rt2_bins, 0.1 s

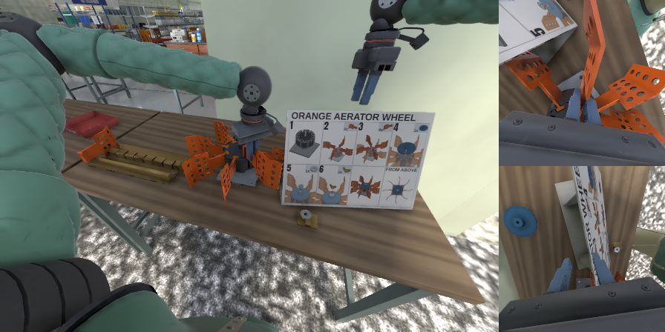R 709 -147 298, -14 -4 -99, -96 -25 15, 40. L 552 134 143, 0 0 -100, -71 70 0, 7. Base. Camera 142 24 475, 72 21 -66, 28 -96 0

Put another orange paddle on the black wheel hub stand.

0 128 128 128 128 128 128 163 129 128 128 128 128 128 255 128 128 128
